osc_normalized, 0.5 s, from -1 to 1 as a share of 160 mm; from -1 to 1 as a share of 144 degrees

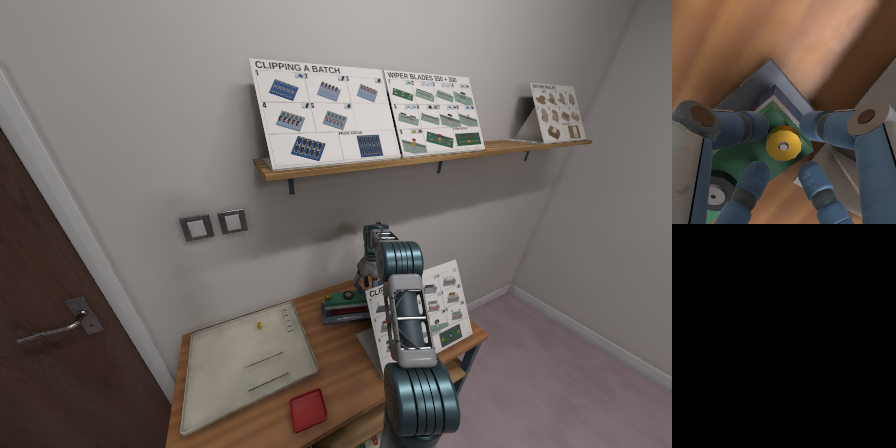R 601 -328 925, -1 0 -100, -97 25 1, 41, tips 0 -30 157, 30 0 158, 0 30 157, -30 0 157. Base. Camera 22 121 1589, 80 -40 -45, -45 -89 0

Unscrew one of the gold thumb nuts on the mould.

[0.002, 0.001, -0.053, 0.000, 0.000, 0.000, 0.49, 0.000, 0.000, 0.000, 0.000, 0.000, 0.000, 0.000, 0.000, 0.000, 0.000, 0.000, 0.000, 0.000, 0.000, 0.000]
